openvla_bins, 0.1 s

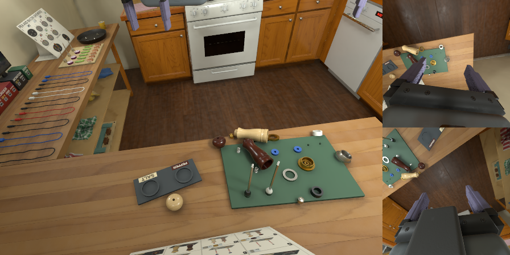R -118 -298 607, 11 69 71, -96 -12 27, 94. L 508 -314 562, 11 69 71, 96 13 -27, 94. Base. Camera 686, -11 -69 -71

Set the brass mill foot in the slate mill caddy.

128 128 128 128 128 128 255 128 128 128 128 128 128 255 124 134 127
